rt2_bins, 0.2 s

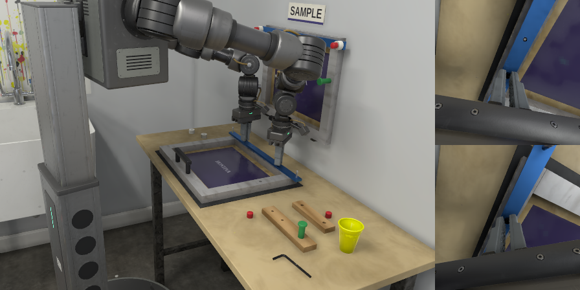R 528 -232 48, -1 0 -100, -89 -45 1, 9. L 575 4 49, 0 0 -100, -100 1 0, 8. Base. Camera -388 -1095 602, 56 74 -37, 81 -59 3

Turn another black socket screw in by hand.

0 128 128 128 128 126 47 255 128 127 128 128 128 46 255 128 128 128
